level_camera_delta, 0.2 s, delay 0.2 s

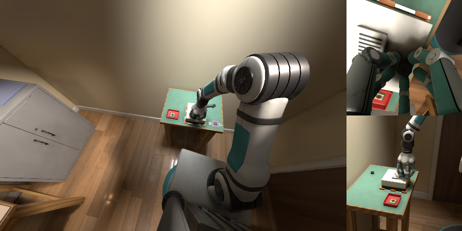R 176 751 434, 0 100 0, -72 0 -69, 32, tips 0 -24 147, 23 -7 147, 14 19 147, -14 19 146, -23 -7 146. Camera 834, 0 86 51, 100 0 0

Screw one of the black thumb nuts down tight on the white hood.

R500500500500428500488t500505500i494502500m496494500r503496501l506502501
